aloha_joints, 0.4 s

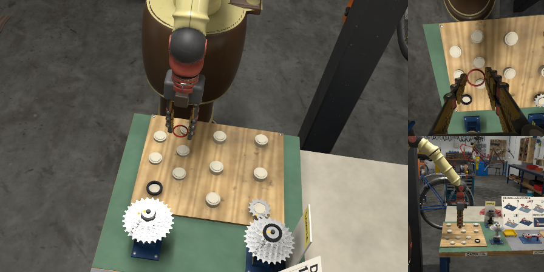R joints -1 11 32 98 0 39 4, 552 11 121, 0 0 -100, 5 100 0, 40. Torso joints 266. Base. Camera 1315 48 1023, -64 2 -77, -8 99 10
[-0.017, 0.189, 0.552, 1.715, 0.006, 0.681, 0.065, 0.31, 0.266, 0.000, 0.000, 0.000]

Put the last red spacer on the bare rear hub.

[0.012, 0.387, 0.423, 1.424, 0.001, 0.899, 0.040, 0.25, 0.266, 0.000, 0.000, 0.000]
